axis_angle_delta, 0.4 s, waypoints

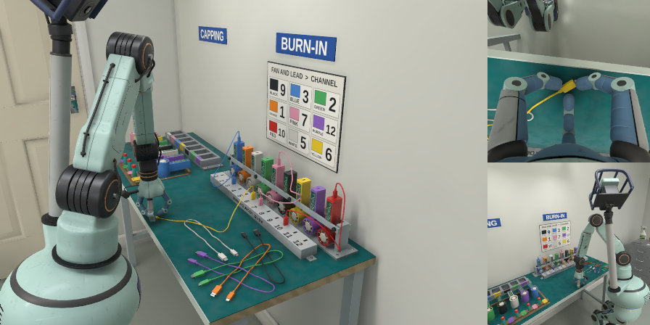R 181 267 6, 2 -3 -100, 41 91 -2, 24, tips 0 -20 133, 17 10 133, -17 10 133. Base. Camera -126 -939 683, 45 81 -37, 87 -49 -1

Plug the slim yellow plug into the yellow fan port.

position: 0.0 0.0 -0.4; gripper: 2.4; thumb: 0.0 -0.1 0.0; index: 0.0 0.0 0.0; middle: 0.0 0.0 0.0
base: 0.0 0.1 0.0
